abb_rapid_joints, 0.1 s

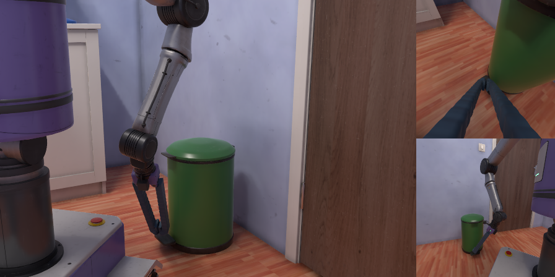R joints 31 110 100 159 57 -21, 529 -154 93, 50 5 -87, 9 -100 0, 0. Torso joints 63. Camera -805 -672 777, 94 24 -24, 25 -97 0
MoveAbsJ [30.5,109.9,100.4,159.5,56.9,-20.6], vmax, fine, tool0;
g_MoveTo 0.0;
Set_torso [63.4];

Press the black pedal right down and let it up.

MoveAbsJ [30.3,111.1,98.0,159.4,55.9,-20.1], vmax, fine, tool0;
